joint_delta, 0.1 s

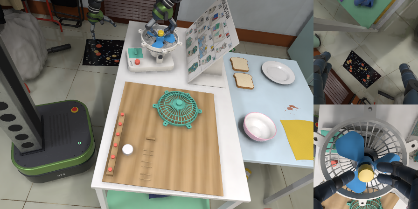R joints -14 46 29 8 -111 13, 626 -70 964, 6 1 -100, 100 2 6, 37, tips 0 -28 130, 12 26 131, -12 26 131. L joints 14 0 62 0 -80 1, 420 308 749, 37 11 -92, -89 -25 -39, 126, tips 0 75 145, 12 -74 147, -12 -74 147. Torso joints 806. Base. Camera 258 -885 1578, 28 55 -79, 94 -32 11

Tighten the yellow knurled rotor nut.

R466493515301497191500t500501500i500500500m500500500 L500499501500500500500i500500500m500500500 B500500500
